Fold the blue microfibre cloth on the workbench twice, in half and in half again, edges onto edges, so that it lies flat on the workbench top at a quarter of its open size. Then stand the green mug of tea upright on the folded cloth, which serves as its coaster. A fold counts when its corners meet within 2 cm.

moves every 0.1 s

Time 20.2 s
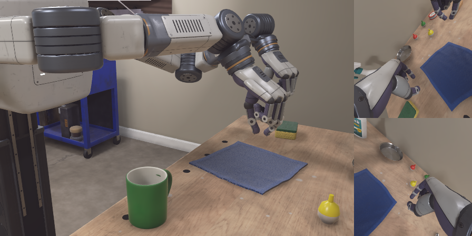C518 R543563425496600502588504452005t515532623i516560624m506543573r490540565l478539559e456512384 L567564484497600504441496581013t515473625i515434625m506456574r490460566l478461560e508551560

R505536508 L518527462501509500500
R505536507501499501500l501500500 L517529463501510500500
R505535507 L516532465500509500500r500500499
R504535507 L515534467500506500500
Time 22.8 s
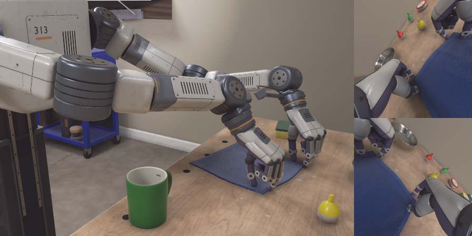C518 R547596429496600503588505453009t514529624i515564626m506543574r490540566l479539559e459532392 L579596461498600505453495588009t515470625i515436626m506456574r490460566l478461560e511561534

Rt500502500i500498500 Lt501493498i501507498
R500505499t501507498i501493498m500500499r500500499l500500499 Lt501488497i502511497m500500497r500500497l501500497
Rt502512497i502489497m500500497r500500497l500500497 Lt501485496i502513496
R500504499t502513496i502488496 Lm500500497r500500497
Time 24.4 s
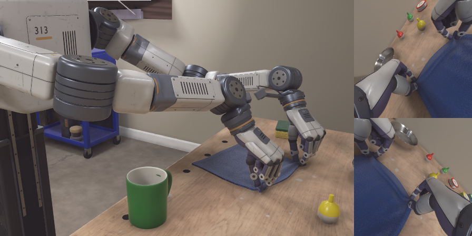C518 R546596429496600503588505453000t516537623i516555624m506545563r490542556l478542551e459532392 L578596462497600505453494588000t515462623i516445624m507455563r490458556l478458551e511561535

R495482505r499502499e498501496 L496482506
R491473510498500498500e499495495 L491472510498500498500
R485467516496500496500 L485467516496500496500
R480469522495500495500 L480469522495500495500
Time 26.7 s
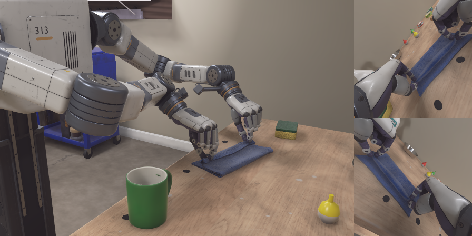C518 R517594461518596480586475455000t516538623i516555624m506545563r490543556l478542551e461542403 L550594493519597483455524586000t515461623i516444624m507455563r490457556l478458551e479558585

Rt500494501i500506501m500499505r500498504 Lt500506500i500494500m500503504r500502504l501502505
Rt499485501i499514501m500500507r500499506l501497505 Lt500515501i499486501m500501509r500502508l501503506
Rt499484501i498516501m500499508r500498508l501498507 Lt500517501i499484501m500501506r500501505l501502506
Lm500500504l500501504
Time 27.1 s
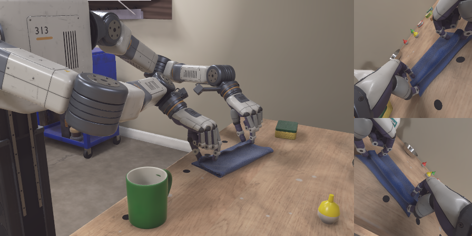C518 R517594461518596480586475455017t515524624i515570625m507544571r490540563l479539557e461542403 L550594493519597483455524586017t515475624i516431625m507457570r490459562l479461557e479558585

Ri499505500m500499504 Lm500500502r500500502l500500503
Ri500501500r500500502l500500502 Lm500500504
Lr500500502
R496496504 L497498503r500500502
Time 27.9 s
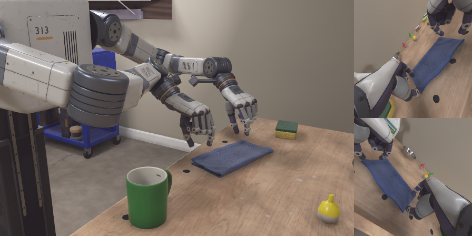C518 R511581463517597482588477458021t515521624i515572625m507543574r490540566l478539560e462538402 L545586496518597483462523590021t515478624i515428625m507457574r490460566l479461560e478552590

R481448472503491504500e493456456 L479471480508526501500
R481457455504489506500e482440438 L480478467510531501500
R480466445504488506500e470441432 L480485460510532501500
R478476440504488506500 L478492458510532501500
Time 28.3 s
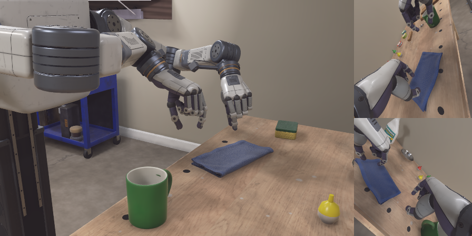C518 R504566446513599488594485470021t515521624i515572625m507543574r490540566l478539560e455518382 L536579483512599490501510599021t515478624i515428625m507457574r490460566l479461560e490550582

R476483438504488506500 L477497458510532501500
R476490437504489506500 L477503458511532501500
R476495436504489506500e429502442 L477507458510532501500
R475502437504488506500e424511449 L477512460510532501500
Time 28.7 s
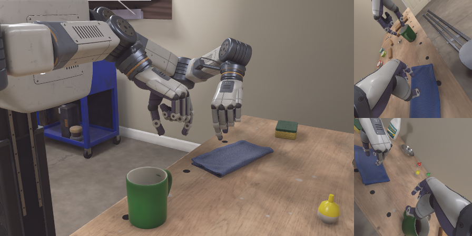C518 R494562422506600495599493485021t515521624i515572625m507543574r490540566l478539560e431514356 L527580468508600499543497590021t515478624i515428625m507457574r490460566l479461560e503557561

R474506439504488506500 L477515463510531501500
R475508445503490505500 L479518469509527500500
R478508454503493504500 L483519475507522500500
R484507468502496502500 L489517485504513500500
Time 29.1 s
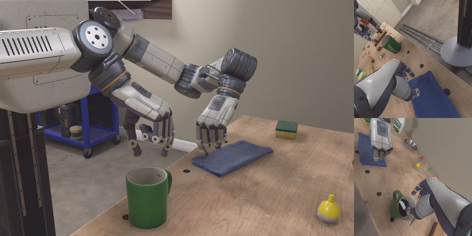C518 R484565402500600500600500497021t515521624i515572625m507543574r490540566l478539560e403517343 L519587456509599508571488569021t515478624i515428625m507457574r490460566l479461560e510561541

R490505480 L494513492
R495503490 L497508497
R498502496
hold
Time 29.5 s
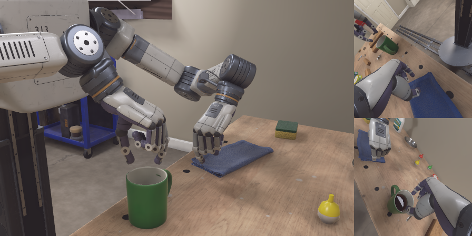C518 R482566398500600500600500498021t515521624i515572625m507543574r490540566l478539560e396518342 L518590455509599508572488568021t515478624i515428625m507457574r490460566l479461560e509562538

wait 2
Rt500500501
Rt500494502i501507502m499501508
Rt500483502i503518502m498508528
Rt500473500i507528500m498533546
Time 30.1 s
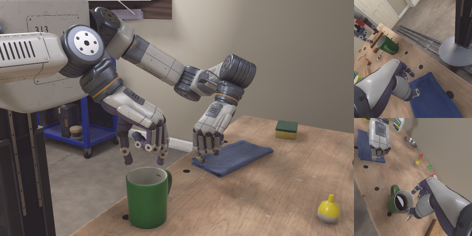C518 R482566398500600500600500498032t514515626i516580627m506544584r490540566l478539560e396518342 L518590455509599508572488568021t515478624i515428625m507457574r490460566l479461560e509562538

Rt501473497i507525497m500553541
Ri506515497m501552523
Ri503506498m502533505
Rm501515500
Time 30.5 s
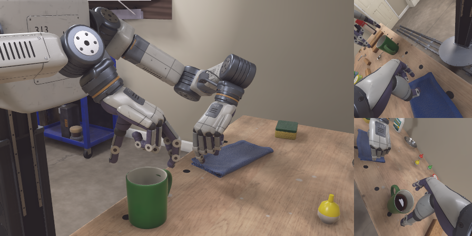C518 R482566398500600500600500498096t515489623i523604625m506600626r490540566l478539560e396518342 L518590455509599508572488568021t515478624i515428625m507457574r490460566l479461560e509562538

hold
hold
hold
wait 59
L500503500
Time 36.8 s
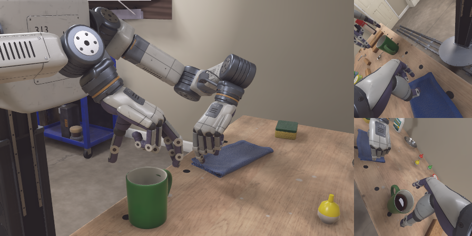C518 R482566398500600500600500498096t515488623i524604625m506606626r490540566l478539560e396518342 L518590455509599508572488568021t515478624i515428625m507457574r490460566l479461560e509562538

L500511500
L500516500
L500515500
L500511500
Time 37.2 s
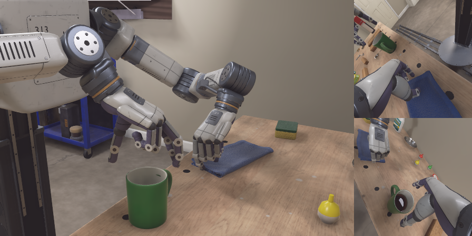C518 R482566398500600500600500498096t515488623i524604625m506606626r490540566l478539560e396518342 L518595455509599508572488568021t515478624i515428625m507457574r490460566l479461560e508564539

L500507500
L500504500
L501504500
Li499500501
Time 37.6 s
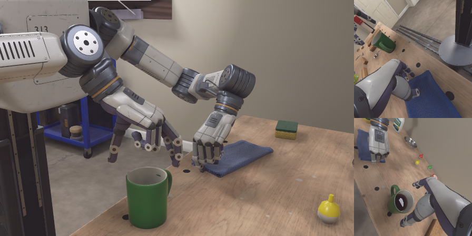C518 R482566398500600500600500498096t515488623i524604625m506606626r490540566l478539560e396518342 L518596455509599508572488568020t515478624i516428625m507457574r490460566l479461560e508564539

hold
L501503501t500496500i500508500
L501503501501500500500i500505500
Li500506500
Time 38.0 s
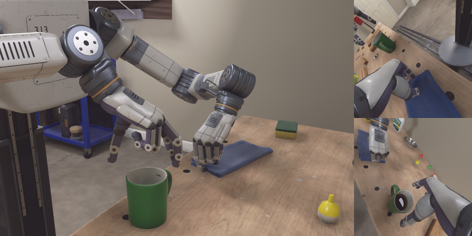C518 R482566398500600500600500498096t515488623i524604625m506606626r490540566l478539560e396518342 L518596455509599508572488568016t515476624i515433625m507457574r490460566l479461560e508564539

L501503501t500496500i500504500
L501504501i500504500
Lt500496500
L501503501t500496500
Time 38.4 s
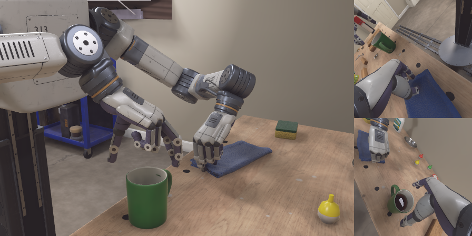C518 R482566398500600500600500498096t515488623i524604625m506606626r490540566l478539560e396518342 L518596455509599508572488568012t515473624i515435626m507457574r490460566l479461560e508564539

Lt500496499i501506498m500500499
Lt500491498i501511497m500500497r500500498l500499498
L501503501t501488497i502514496r500500497l501500497
L500502500m500500497l501499497
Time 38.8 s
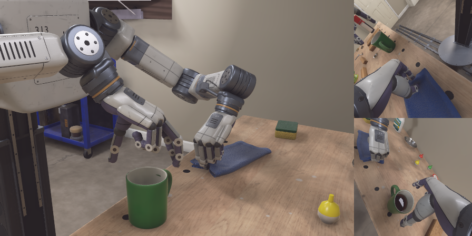C518 R482566398500600500600500498096t515488623i524604625m506606626r490540566l478539560e396518342 L518597455509599508572488568000t515466623i517445623m507457572r490460564l479461557e508564539

L500503500m500500497r500500497l501499497
Li501504499m500500497r500500497
Lt500496499i500501500m500500497l500500498
L500503500t500498500i500500501m500500497r500500497l500500498
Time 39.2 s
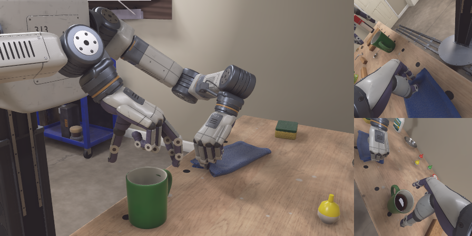C518 R482566398500600500600500498096t515488623i524604625m506606626r490540566l478539560e396518342 L518597455509599508572488568000t515466623i517445623m507457568r490460560l479460555e508564539

Lt500499500i499499501m500500497r500499498l500500498
Lt500495499i500503500m500499498l500499499
L500504500t501490497i501508497m500499498r500499499l500499499
Lt501489497i502509497m500499498r499499498l500499499
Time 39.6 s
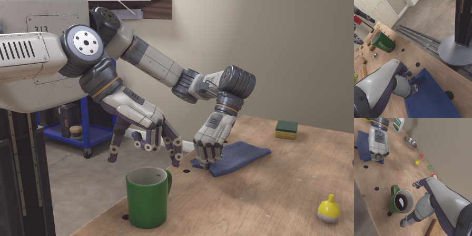C518 R482566398500600500600500498096t515488623i524604625m506606626r490540566l478539560e396518342 L518597455509599508572487568000t515466623i517447624m507456565r490459558l478459553e508564539

Lt501489497m500499498l500499498
hold
Li501507497r500499499
L500503500t501489497m500500499
Lr500498499
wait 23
L501498500
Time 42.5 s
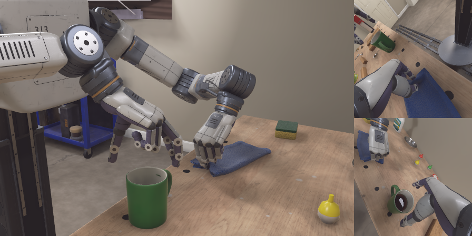C518 R482566398500600500600500498096t515488623i524604625m506606626r490540566l478539560e396518342 L518597455509599508572487568000t515466623i517446624m507455563r490457556l478458551e508564539

L501493501
L504484504499500502500i501508497
L507474507498500503500
L513467513496500504500
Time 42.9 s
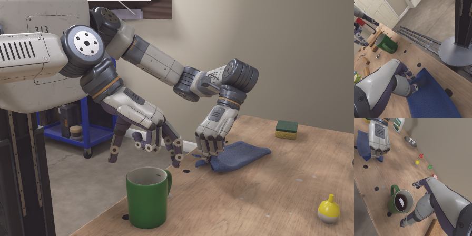C518 R482566398500600500600500498096t515488623i524604625m506606626r490540566l478539560e396518342 L520591456507599507572490568000t515465623i517446624m507455563r490457556l478458551e509562539

L518466518495500505500
L524469523494500506500
L528476526494500507500t501490497
L531484529494500507500
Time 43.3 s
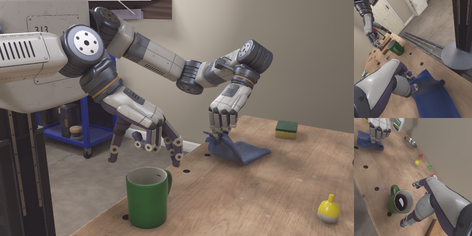C518 R482566398500600500600500498096t515488623i524604625m506606626r490540566l478539560e396518342 L528579464500600500573501569000t515464623i517446624m507455563r490457556l478458551e511557544

L532492531494500507500
L533501532494500507500
L531510531494500507500
L529519528494500506500
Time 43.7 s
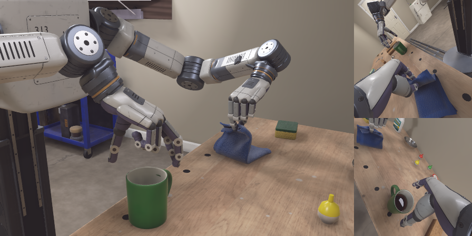C518 R482566398500600500600500498096t515488623i524604625m506606626r490540566l478539560e396518342 L540578476490599491572514568000t515464623i517445624m507455563r490457556l478458551e510555549

L525525524494500506500
L519527518495500505500
L513525513496500504500
L507519507498500503500
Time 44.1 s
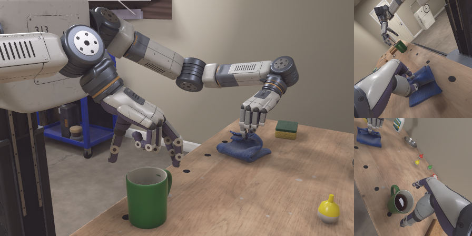C518 R482566398500600500600500498096t515488623i524604625m506606626r490540566l478539560e396518342 L548588483483597483570524567000t515464623i517445624m507455563r490457556l478458551e510557548

L504512504499500502500
L501506501
hold
hold
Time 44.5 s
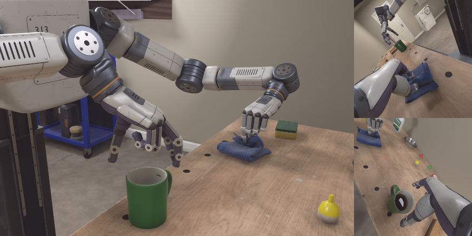C518 R482566398500600500600500498096t515488623i524604625m506606626r490540566l478539560e396518342 L549591484481597482570526566000t515464623i517445624m507455563r490457556l478458551e510557547

hold
hold
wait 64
R500505502
R501511503499499500500 Lt500496499i500503499m500500502r500501502l500501501
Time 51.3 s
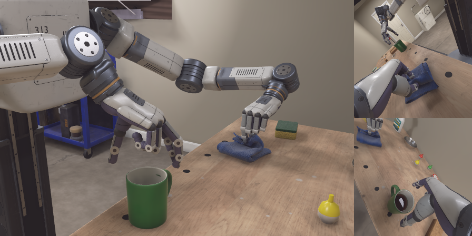C518 R482567398500600500600500498096t515488623i524604625m506606626r490540566l478539560e396518342 L549591484481597483570526567000t515464623i517445624m507455563r490457556l478458551e510557547

R501520504 Lt500507501i499492501m499501504r500501503l501501502
R502526504 Lt500514501i498484501m499503508r500502508l501502507
R501527503 Lt500515501i498483501m499501509r500502507l500502505
R500523501 L501500501t500510500i499489500m500500506l500501503
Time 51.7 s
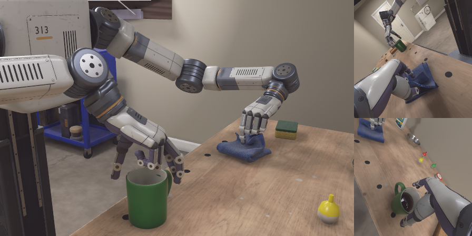C518 R483577400500600499600500499096t515488623i524604625m506606626r490540566l478539560e398523342 L549591484481597483570526567018t515477624i515429625m506457572r490459564l478461557e510557547

R500516500 L504497503t500503500i500496500m500499503r500501503l500500502
R500511500t500510502i500494501m500494500 L509493506m500500502r500500502
R500506500t500517502i500488501m500488500 L516486508502500497500e509484499
Ri500490500 L521481506505500494500i500501500m500500501l500500501e512476499
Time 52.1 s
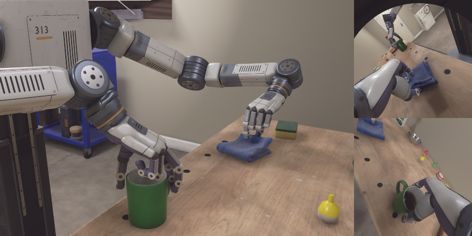C518 R483581400500600500600500498082t515500625i524595627m506598626r490540566l478539560e398525343 L553588487483597484571523567021t515478624i515427625m506457574r490460566l478460559e511555547

Rt500511500i500505499m500489500 L519480494508500491500e514476493
Rt500497500m500489500 L514486481510500490500
Rt500511500i500495500m500496499r500500499l501500499 L504502473510500489500
Rt501526499i499482502m500491499r500500497l501500497 L497516475509500490500l501500501
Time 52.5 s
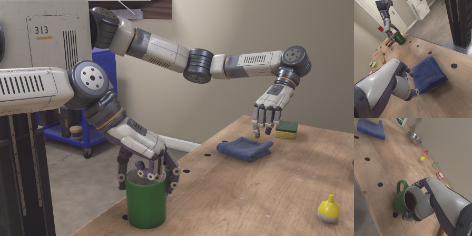C518 R483581400500600500600500498075t516503625i524595627m506591625r490540566l479539559e398525343 L558585480496600497573505569021t515478624i515428625m506457574r490460566l478461559e516548542

Rt501539495i499478501m500487498 L494524484
Ri499487500m500484498r500500497l501500497 L496523492502500497500
Rt501536494i499485500m500482498r500500497l501501497 L498518498
R500499500 L499510499
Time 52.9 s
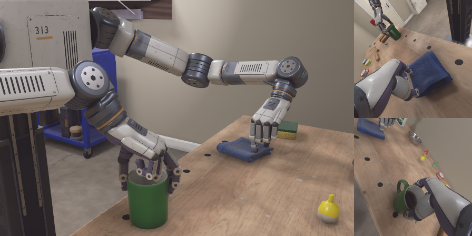C518 R483581400500600499600500498070t515507625i524592626m506592625r490540562l479539555e398525343 L557593477500600500573500569021t515478624i515428625m506457574r490460566l479461560e515551541

Rt502535494m500481498r500500497l500500498 L499500501
Rr500501497l500500498 L500491504
L501479512499499501500
Rr500501497l500501498 L502469520498498501500
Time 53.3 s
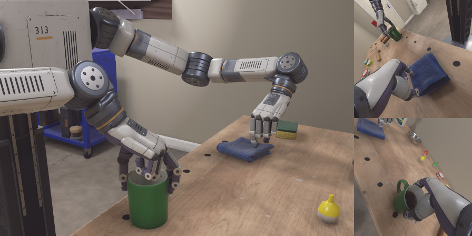C518 R483581400500600500600500498070t516507625i524592626m506592625r490541559l479540553e398525343 L557588480500600499572501569020t515478624i515428625m506457574r490460566l479461560e515551542

L502464531497497503500
L503463540495495504500
Rr500501499l500501499 L504465546494494506500
L504468548494494506500e493483532
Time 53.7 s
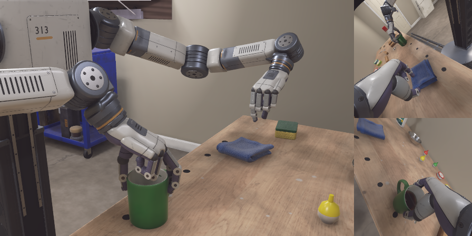C518 R483581400500600500600500498070t516507625i524592626m506592625r490541557l478541552e398525343 L558574495494600492567510573020t515478624i515428625m506457574r490460566l479461560e513546553

L504471549494494506500e493478533
Rr500501499l500501499 L504473550494494505500e492479531
L504475550494494505500e492484525
L504478547494495505500e493484521
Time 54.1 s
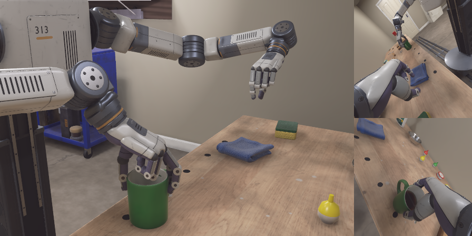C518 R483581400500600500600500498070t516507625i524592626m506592625r490542556l478542551e398525343 L559564514488598483560520577020t515478624i515428625m506457574r490460566l479461560e510538565

L503484537495496504500e495485516
L502489525497497503500e497489510
L501495512e499494504
hold
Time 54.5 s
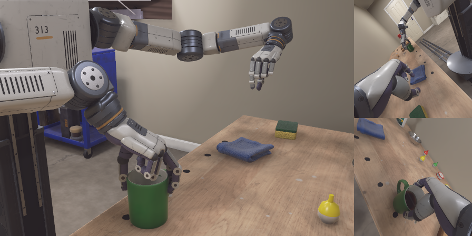C518 R483581400500600500600500498070t516507625i524592626m506592625r490542556l478542551e398525343 L560560523486597479557526578020t515478624i515428625m506457574r490460566l479461560e508534570

hold
hold
hold
hold
